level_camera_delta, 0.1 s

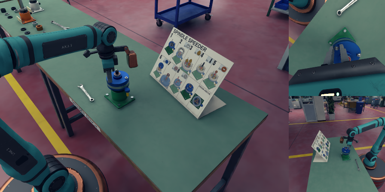R -168 635 845, -1 100 0, -24 0 97, 19. Camera 789, 0 66 75, 100 1 0

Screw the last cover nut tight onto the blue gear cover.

R500500500501426500500
